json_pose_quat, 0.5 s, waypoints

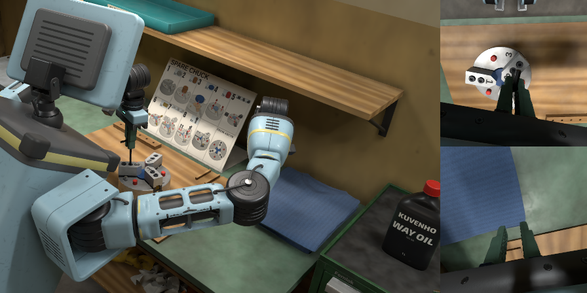R 600 -321 162, 0 -1 -100, -100 -1 0, 22. L 400 21 182, -3 1 -100, 22 97 0, 6. Base. Camera -377 -901 893, 69 52 -50, 65 -75 11
{"right": {"position": [0.600, -0.321, 0.162], "rotation": [0.003, 0.709, -0.705, 0.001], "gripper": 0.022}, "left": {"position": [0.400, 0.021, 0.182], "rotation": [0.017, -0.112, -0.994, -0.002], "gripper": 0.006}, "base": [0.000, 0.000, 0.000]}

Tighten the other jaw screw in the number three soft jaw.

{"left": {"position": [0.400, 0.021, 0.193], "rotation": [0.021, -0.089, -0.996, 0.000], "gripper": 0.000}}
